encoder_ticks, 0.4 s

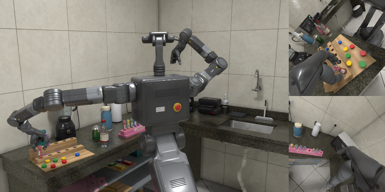R joints 126 64 -72 102 -88 106 -142, 391 -328 540, 0 0 -100, 100 0 0, 96, tips 15 -12 123, 21 106 124, 4 106 125, -13 107 122, -28 104 102. L joints 86 83 -119 49 146 -84 -125, 282 631 92, 0 0 -100, -23 97 0, 34, tips 15 -23 124, 24 -71 126, 6 -71 125, -10 -40 66, -22 -39 60. Torso joints 331. Base. Camera -1296 643 681, 90 -39 -19, -40 -92 -1
3479,2774,1226,3207,1052,3252,434,96,15,-12,123,21,106,124,4,106,125,-13,107,122,-28,104,102,3022,2995,698,2609,3712,1097,625,34,15,-23,124,24,-71,126,6,-71,125,-10,-40,66,-22,-39,60,331,0,0,2048

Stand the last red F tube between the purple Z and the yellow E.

3479,2774,1226,3207,1052,3251,434,96,15,-12,123,21,106,124,4,106,125,-13,107,122,-28,104,102,3023,2995,698,2610,3712,1096,625,23,15,-28,124,24,-65,126,6,-67,125,-10,-40,65,-21,-39,60,331,0,0,2048
